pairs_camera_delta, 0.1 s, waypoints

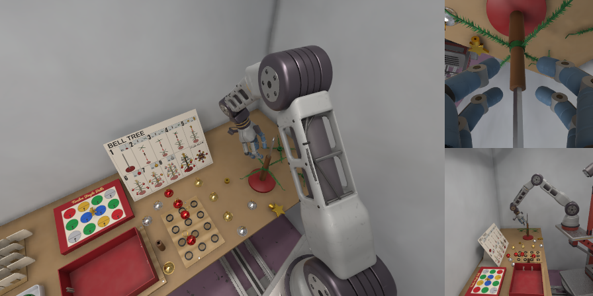R 154 13 922, 47 69 55, 38 -72 58, 37, tips 18 -27 146, 18 26 146, -18 27 147, -18 -27 147. Base. Camera 939, 0 -63 -78

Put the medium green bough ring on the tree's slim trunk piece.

position x=-4 y=-13 z=-2 rotation rx=+2.3 ry=+1.7 rz=+3.6 grip=+1 thumb thumb_x=+0 thumb_y=+1 thumb_z=+1 index index_x=+0 index_y=+0 index_z=+0 middle middle_x=+0 middle_y=+0 middle_z=+0 ring ring_x=+0 ring_y=-1 ring_z=+0 | base forward=-1 left=+0 turn_left=+0.0
